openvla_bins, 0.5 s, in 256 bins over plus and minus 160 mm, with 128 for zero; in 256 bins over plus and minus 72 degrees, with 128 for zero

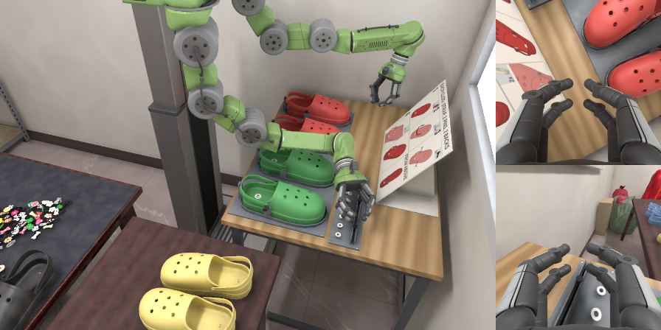R 325 146 1066, 8 85 -52, -100 8 -4, 24, tips 18 -20 147, 18 20 147, -18 20 147, -18 -20 147. L 505 -245 1393, -26 84 48, -67 -52 53, 16, tips 18 16 147, 18 -16 146, -18 -16 147, -18 16 147. Base. Camera 898, -3 -75 -66

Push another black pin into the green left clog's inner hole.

129 137 135 129 128 128 49 128 128 128 128 128 128 128 128 128 128 128 128 128 128 128 128 128 128 31 128 128 128 128 128 128 128 128 128 128 128 128 128 128 128
